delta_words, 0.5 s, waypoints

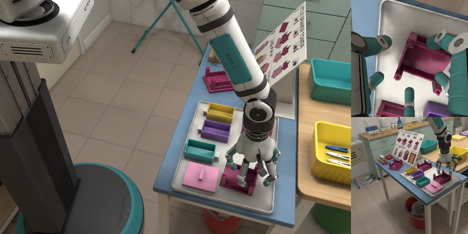R 247 752 532, 12 99 -5, -56 11 82, 89, tips 0 -53 146, 50 -16 146, 31 43 146, -31 42 146, -50 -16 146. Base. Camera 830, 2 71 70, 100 -3 0

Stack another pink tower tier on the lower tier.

R left 5 down 43 away 7 tipaway 3 cw 2 tipleft 7 close 18t500510500i491503500m494492500r506492500l510503500 B500500500
